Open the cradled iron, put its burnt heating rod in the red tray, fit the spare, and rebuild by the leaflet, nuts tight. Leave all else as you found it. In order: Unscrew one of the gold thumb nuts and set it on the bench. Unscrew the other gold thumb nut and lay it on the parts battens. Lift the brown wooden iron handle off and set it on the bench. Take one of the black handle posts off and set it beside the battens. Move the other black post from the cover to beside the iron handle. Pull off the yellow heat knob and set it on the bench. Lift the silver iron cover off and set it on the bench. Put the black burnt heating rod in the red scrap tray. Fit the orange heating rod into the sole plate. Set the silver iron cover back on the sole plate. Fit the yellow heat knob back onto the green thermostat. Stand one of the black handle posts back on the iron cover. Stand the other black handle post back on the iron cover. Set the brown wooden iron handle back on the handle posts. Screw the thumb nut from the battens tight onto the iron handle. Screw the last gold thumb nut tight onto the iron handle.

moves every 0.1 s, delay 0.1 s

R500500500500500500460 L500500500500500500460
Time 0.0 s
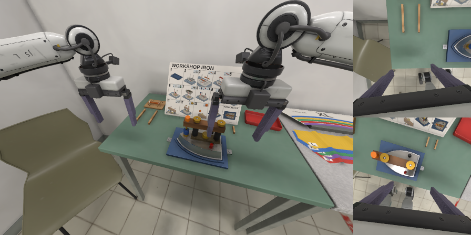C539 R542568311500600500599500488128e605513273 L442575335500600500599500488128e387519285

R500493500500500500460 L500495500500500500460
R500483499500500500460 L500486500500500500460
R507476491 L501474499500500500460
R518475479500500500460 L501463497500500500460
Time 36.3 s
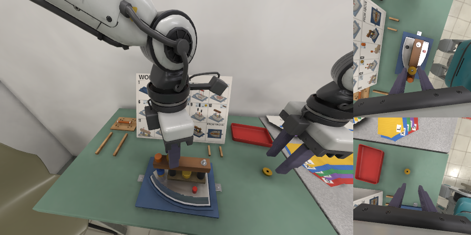C539 R572580296500600500489500401043e628530249 L496571295500600500528500404036e439467263

L500495500
L500492500500504500500
L500494500500523500500
L500498500499544500500
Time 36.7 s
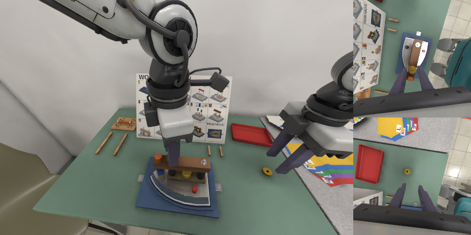C539 R572580296500600500489500401043e628530249 L496569295500600500514500401036e436467264

L500500500499554500500
L500500500500556500500
L500500500500556500500
L500500500500555500500
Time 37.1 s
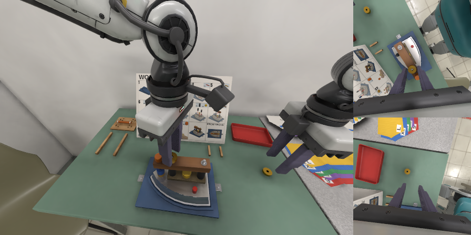C539 R572580296500600500489500401043e628530249 L496569295500600500436500423036e429474274

L500501500500555500500
L500501500500556500500
L500500500500556500500
L500500500500555500500
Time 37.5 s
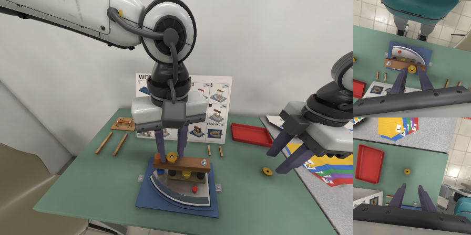C539 R572580296500600500489500401043e628530249 L496569295500600500400500496036e424483283

L500500500499555500500e494517515
L500500500499556500500
L501500500500556500500
L500500500500556500500e496517512
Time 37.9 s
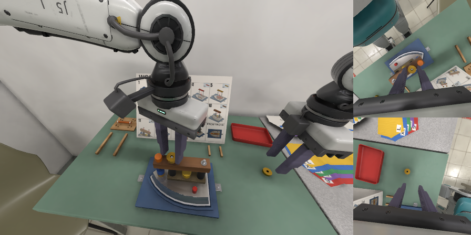C539 R572580296500600500489500401043e628530249 L496569295500600500430500571036e422490290

L500500500499555500500
L500501500499555500500
L500501500500556500500e498515510
L500500499500556500500
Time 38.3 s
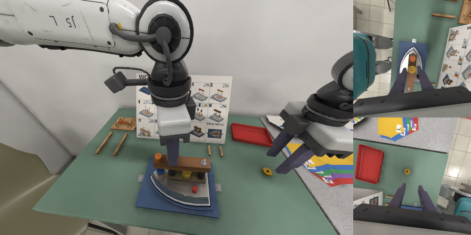C539 R572580296500600500489500401043e628530249 L496569295500600500506500600036e421498295

L500500499500556500500
L500500500499556500500e500515508
L500500500499555500500
L500500500500555500500
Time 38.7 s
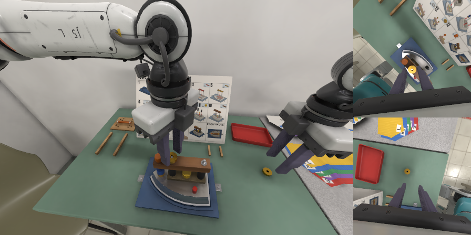C539 R572580296500600500489500401043e628530249 L496569295500600500578500563036e421504298

L500500500500556500500
L500500500500556500500e502512506
L500501500500556500500
L500501500500556500500
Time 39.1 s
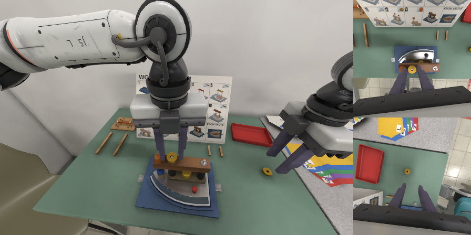C539 R572581296500600500489500401043e628530249 L496569295500600500599500484036e421511302

L500500500500556501500
L500500500500556500500e503511504
L500500500500556500500
L499501500500552500500
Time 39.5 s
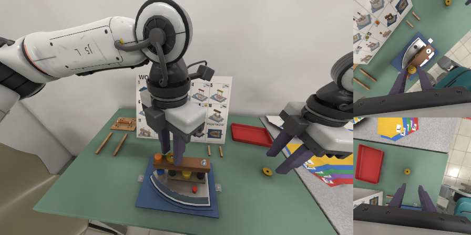C539 R572581296500600500489500401043e628530249 L496569295500600500554500416036e423517304

L500504500500532500500
L500508500500512500500
L500506500
hold
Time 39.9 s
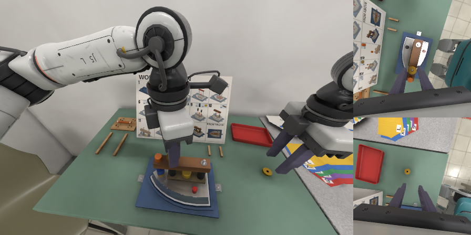C539 R572580296500600500489500401043e628530249 L496571295500600500527500404036e423520305

hold
L500500500500499500464
hold
hold
hold
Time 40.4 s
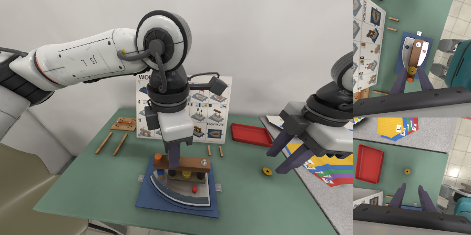C539 R572580296500600500489500401043e628530249 L496571295500600500528500404036e423520305

hold
hold
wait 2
L500499500500477500500
L500499500500454500500e498487496
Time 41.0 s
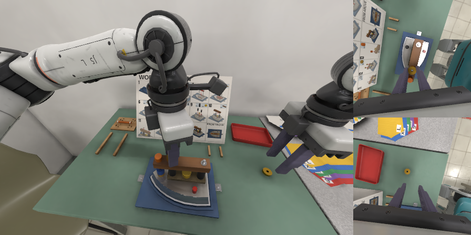C539 R572580296500600500489500401043e628530249 L496571295500600500532500405027e423520304

L500499500500445500500
L500499500500444500500
L500499500500444501500e499485495
L500499500500444501500
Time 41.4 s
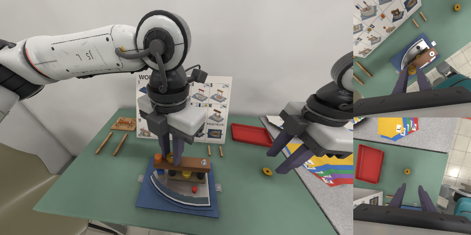C539 R572580296500600500489500401043e628530249 L496571295500600500591500458027e422514302

L500499501500444500500
L500499501500444500500e499485494
L500499501500444501500
L500499500500444501500
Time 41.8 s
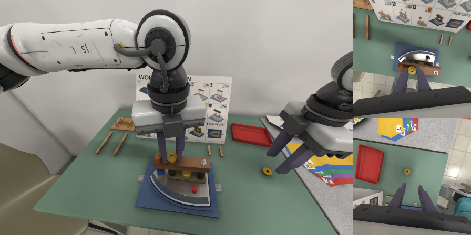C539 R572581296500600500489500401043e628530249 L496571295500600500592500539027e421508300

L500499500500444501500e500484492
L500499500500444501500
L500499500500444501500
L500499500500444501500
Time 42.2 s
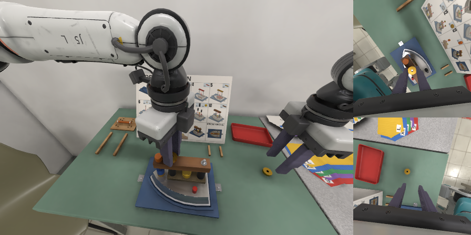C539 R572580296500600500489500401043e628530249 L496571295500600500532500595027e421501297

L500499500500444501500e502482490
L500499500500444500500
L500499500500444500500
L500499500500445500500e503481488
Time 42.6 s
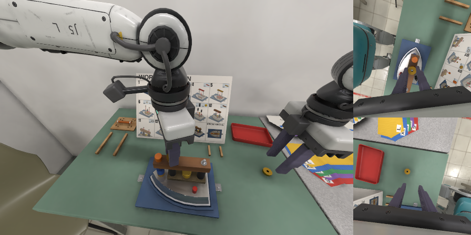C539 R572580296500600500489500401043e628530249 L496571295500600500451500587027e421494293

L500499500500445501500
L500499500500444501500
L500499500500444500500
L500499500500444500500e507481484
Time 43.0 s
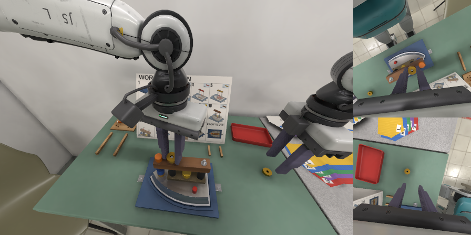C539 R572581296500600500489500401043e628530249 L496571295500600500402500522027e423487287

L500499500500444501500
L500499500500444501500
L500499500500444501500
L500499500500444501500
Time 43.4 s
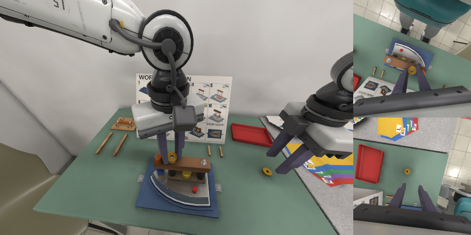C539 R572581296500600500489500401043e628530249 L496571295500600500418500442027e426479280

L500499500500445501500
L500499500500445501500e517481476
L500499500500444501500
L500499500500448501510
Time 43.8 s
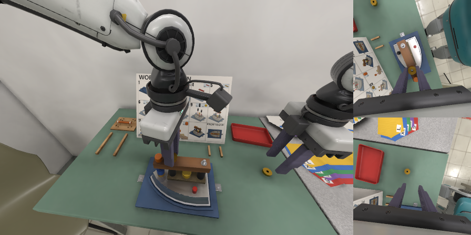C539 R572581296500600500489500401043e628530249 L496571295501600500488500401027e433471270

L500499500500467501509
hold
hold
hold
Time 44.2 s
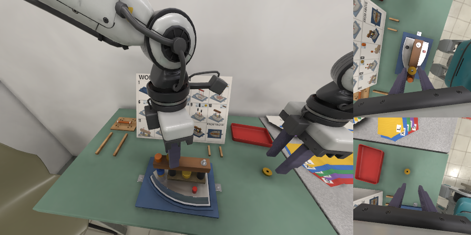C539 R572581296500600500489500401043e628530249 L496571295500600500528500404036e436469266

L500501500
L500501500500500500500
hold
hold
hold
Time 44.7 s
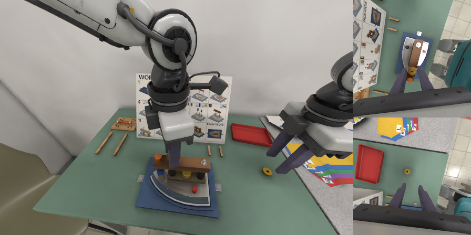C539 R572581296500600500489500401043e628530249 L496571295500600500528500404036e436469266

L500496500
L500493500500504500500
L500494500500523500500
L500498500500544500500
L500501500500554500500
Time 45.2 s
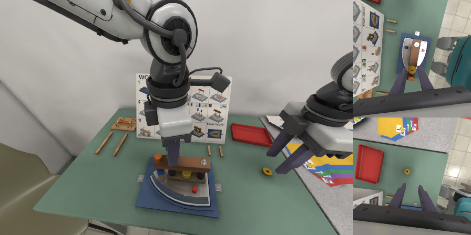C539 R572581296500600500489500401043e628530249 L496569295500600500505500400036e432471270

L500501500500556500500
L500500500500556500500
L500500500500555500500
L500500500500555500500
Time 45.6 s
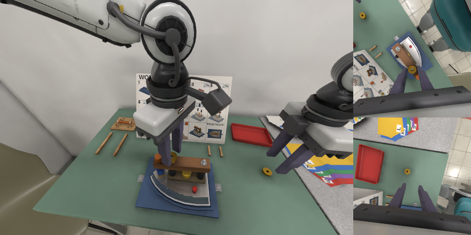C539 R572581296500600500489500401043e628530249 L496569295500600500429500430036e426479279

L500500500500556500500
L500500500500556500500e494517515
L500500500500556500500
L500500500500555500500
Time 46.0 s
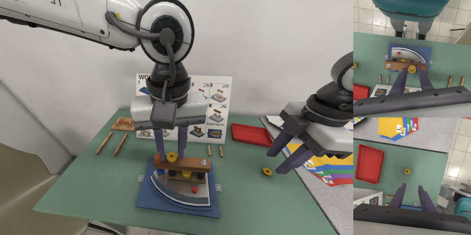C539 R572580296500600500489500401043e628530249 L496569295500600500400500506036e423486287

L500501500499555500500
L500501500499556500500e498516512
L500500500500556500500
L500499499500556500500
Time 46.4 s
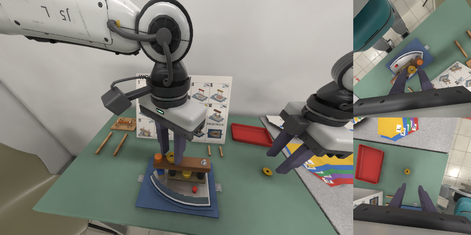C539 R572580296500600500489500401043e628530249 L496569295500600500438500578036e421494292

L500500499500556500500
L500501500500555500500e500516510
L500500500500555500500
L500500500500556500500
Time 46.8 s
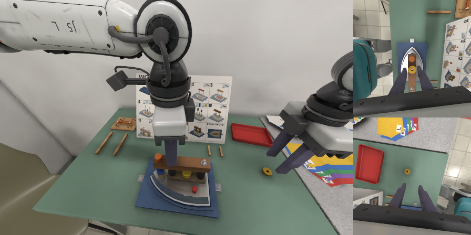C539 R572580296500600500489500401043e628530249 L496569295500600500516500599036e421501297

L500500500499556500500e501514507
L500500500500556500500
L501500500500556500500
L500501500500556500500
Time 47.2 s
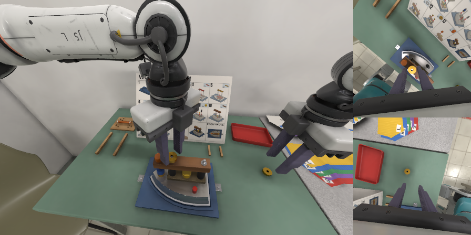C539 R572580296500600500489500401043e628530249 L496569295500600500584500554036e421508300

L500501500500555500500e503511505
L500500500500555500500
L500499500500556501500
L500500500500556501500
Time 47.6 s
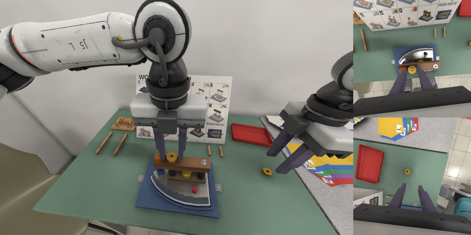C539 R572580296500600500489500401043e628530249 L496569295500600500597500474036e422514303

L500501500500556500500e503512504
L500501500500556500500
L500500500500552500500
L500504500500533500500
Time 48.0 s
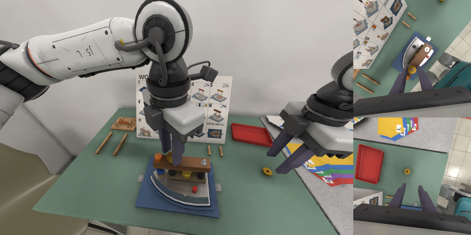C539 R572580296500600500489500401043e628530249 L496569295500600500546500411036e424519305

L500507500
L500505500
hold
L500500500500500500500
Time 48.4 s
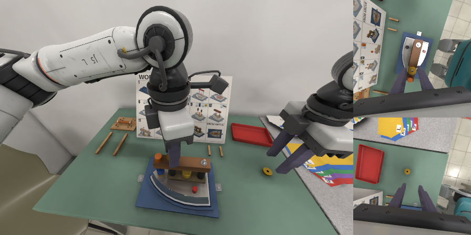C539 R572580296500600500489500401043e628530249 L496571295500600500527500404036e424521305

L500500500500500500464
hold
hold
hold
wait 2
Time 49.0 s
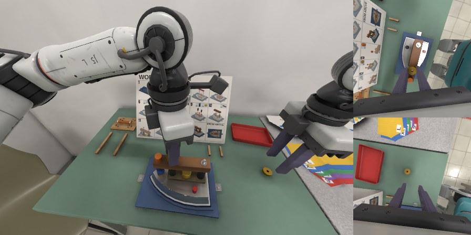C539 R572580296500600500489500401043e628530249 L496571295500600500528500404027e424521305

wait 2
L500500500500477500500
L500500500500454500500e497489497
L500500500500446500500
L500500500500446500500
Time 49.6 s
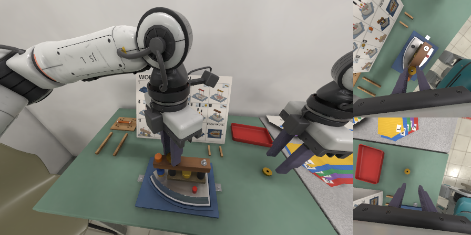C539 R572580296500600500489500401043e628530249 L496571295500600500573500431027e423518304

L500500500500446500500e497486495
L500500500500445500500
L500500500500445500500
L500500500500445500500
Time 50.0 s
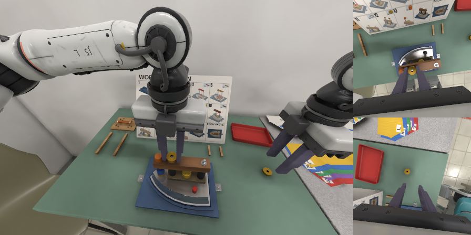C539 R572580296500600500489500401043e628530249 L496571295500600500600500506027e422512302

L500500500500445500500e498485494
L500500500500445500500
L500500500500445500500
L500500500500446500500e500484492
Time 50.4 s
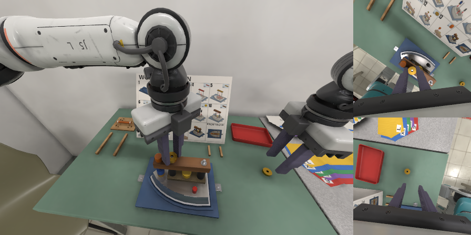C539 R572580296500600500489500401043e628530249 L496571295500600500563500578027e421507299

L500500500500446500500
L500500500500445500500
L500500500500445501500
L500500500500445501500e502483491
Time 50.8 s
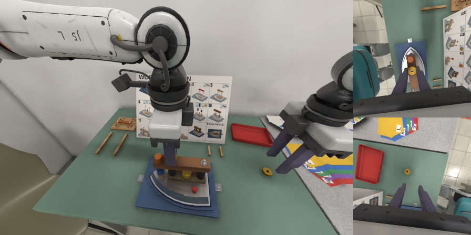C539 R572580296500600500489500401043e628530249 L496571295500600500487500599027e421500296

L500500500500445500500
L500500500501446500500
L500500500501446501500e504482489
L500500500500445500500
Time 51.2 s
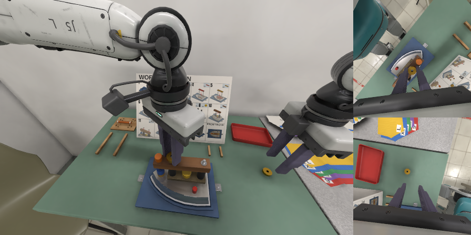C539 R572580296500600500489500401043e628530249 L496571295500600500419500558027e421493292

L500500500500445500500
L500500500500445501500e506481485
L500500500500445501500
L500500500500446501500
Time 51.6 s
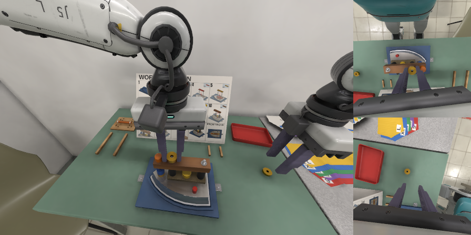C539 R572580296500600500489500401043e628530249 L496571295500600500402500479027e423485286

L500500500500446501500
L500500500500445501500
L500500500500445501500
L500500500500446501500e514480479
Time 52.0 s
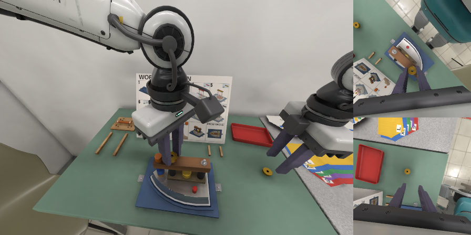C539 R572580296500600500489500401043e628530249 L496571295500600500448500414027e427478279

L500500500500446501500
L500500500500445501500
L500500498499447501500e533475458
L499500499499450501500e553471438
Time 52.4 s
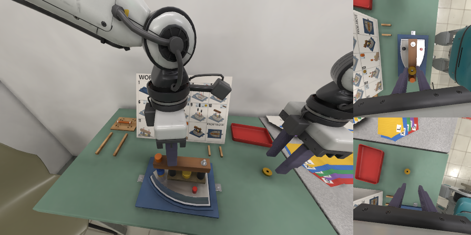C539 R572580296500600500489500401043e628530249 L496571294500600499526499403027e436468265

L500499500500467501500e543482452
L500497500501488501500
hold
hold
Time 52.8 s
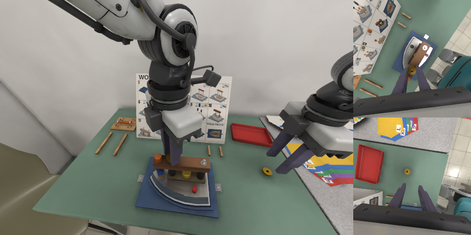C539 R572580296500600500489500401043e628530249 L496570295500600500553500415027e447464253

hold
hold
R498490500 L500494500
R493480499 L498488501500501500500
R480473499 L489486506500508500500
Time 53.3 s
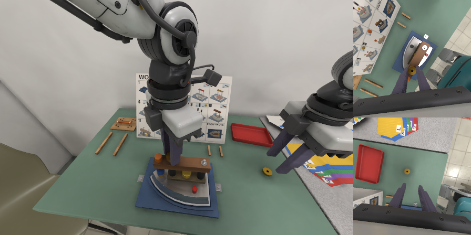C539 R572578296500600500489500401043e627528250 L496568295500600500553500415027e446463252

R467472499e483481524 L479487513500515500500e470502512
R456478500e478473527 L470492518499519500500e457508522
R451485499e474473528 L465497520500519500500e452513527
R450491498e470480530 L464501521500519500500e451518526
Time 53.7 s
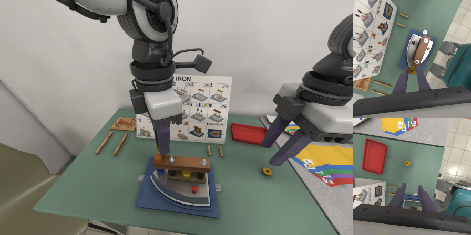C539 R557567296500600500489500401043e618518262 L486564300500600499532499405027e429466260

R449495498e467485530 L464502522500519500500e453523525
R448498499e465488529 L465504522500519501500e455527523
R448499499e462489527 L465507521500519501500e457530521
R448500499e460489525 L466512520501519500500e460533519
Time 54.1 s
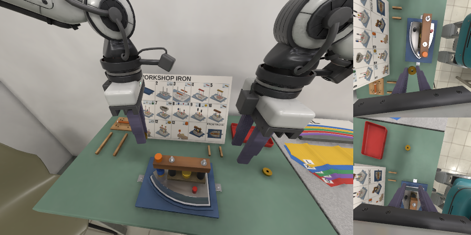C539 R534565295501600500489500401043e602512275 L470565310500600499504499400027e409478271

R448500498 L467517519500519500500e463536516
R449501498 L470522517500519500500e468538515
R452502499 L474527516500519500500e472539514
R463505499 L478531513501519501500e477538513
